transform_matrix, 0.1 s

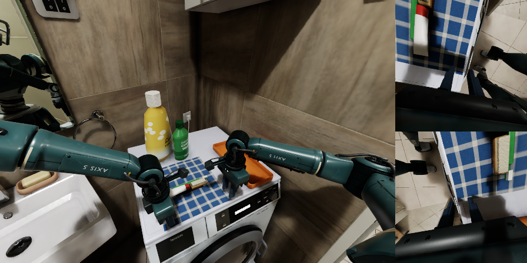R 447 -251 898, 0 4 -100, 99 15 0, 31. L 413 -29 900, 3 -15 -99, -99 -14 0, 30. Base. Camera 115 -27 1371, 82 -26 -51, -30 -95 0
right matrix: -0.146 0.989 -0.003 0.447 0.989 0.146 0.036 -0.251 0.036 0.002 -0.999 0.898; gripper: 0.031
left matrix: 0.140 -0.990 0.026 0.413 -0.979 -0.142 -0.146 -0.029 0.148 -0.005 -0.989 0.900; gripper: 0.030
base: 0.000 0.000 0.000

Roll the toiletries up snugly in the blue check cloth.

right matrix: -0.136 0.991 -0.003 0.446 0.990 0.136 0.036 -0.249 0.036 0.001 -0.999 0.876
left matrix: 0.140 -0.990 0.025 0.413 -0.979 -0.142 -0.144 -0.020 0.146 -0.004 -0.989 0.877
